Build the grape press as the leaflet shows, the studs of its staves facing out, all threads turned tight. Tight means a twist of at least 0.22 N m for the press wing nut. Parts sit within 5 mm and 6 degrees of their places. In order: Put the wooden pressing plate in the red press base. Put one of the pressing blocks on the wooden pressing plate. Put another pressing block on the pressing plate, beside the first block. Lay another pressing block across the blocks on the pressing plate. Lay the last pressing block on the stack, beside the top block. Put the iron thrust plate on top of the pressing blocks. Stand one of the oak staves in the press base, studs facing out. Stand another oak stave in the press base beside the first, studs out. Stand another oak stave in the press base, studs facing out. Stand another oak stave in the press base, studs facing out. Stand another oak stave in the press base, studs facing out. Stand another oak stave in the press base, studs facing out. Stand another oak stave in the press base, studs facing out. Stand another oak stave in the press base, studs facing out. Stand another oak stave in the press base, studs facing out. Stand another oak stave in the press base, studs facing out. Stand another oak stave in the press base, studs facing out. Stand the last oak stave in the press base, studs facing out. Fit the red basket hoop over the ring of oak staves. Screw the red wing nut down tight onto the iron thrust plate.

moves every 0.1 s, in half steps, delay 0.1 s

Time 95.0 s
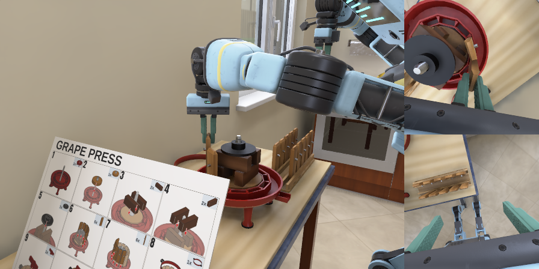C518 R610525519500600500555500583110e671494560 L506569436500600501400500506011e550518373

L500530500
L500528500
L500524500
L500514500
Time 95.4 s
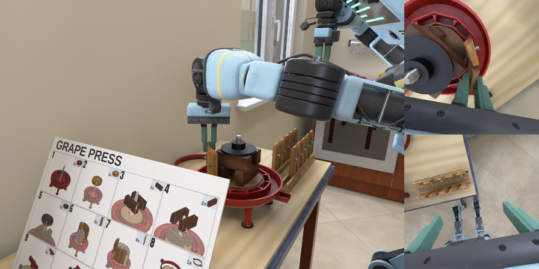C518 R610525519500600500555500583110e671494560 L506575436500600501400500506011e549521372

hold
hold
hold
L500506500499500499510
L497502500499500499508
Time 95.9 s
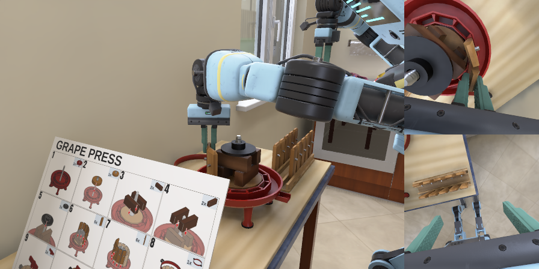C518 R610525519500600500555500583110e671494560 L506575436500600501400500506011e549521372

L497488500
L501472501
L506450503501502501500e506474503
L512438508500504500500
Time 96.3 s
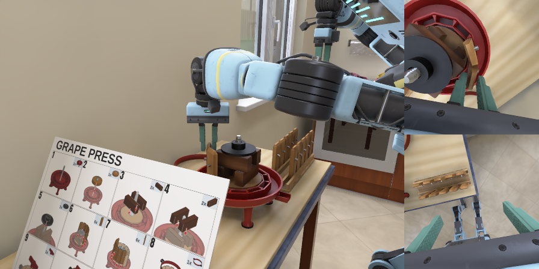C518 R610525519500600500555500583110e671494560 L506573436500600500400500506019e549521372

L533452524500508500500
L555480542500514500511
L571504557500518500500
L585524566500522500500e498492524
